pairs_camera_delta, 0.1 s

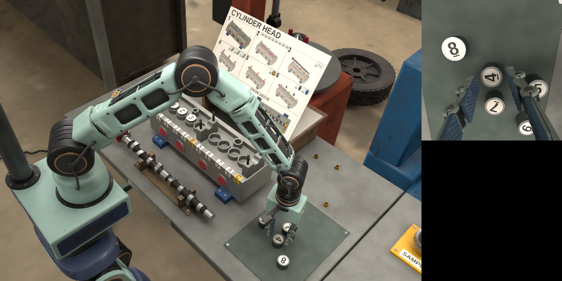R 203 277 1222, 0 70 71, -86 -36 36, 44. Base. Camera 1120, 0 -70 -71

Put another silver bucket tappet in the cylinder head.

position x=+0 y=+6 z=+6 rotation rx=+0.0 ry=+0.1 rz=+0.0 | base forward=+0 left=+0 turn_left=+0.0
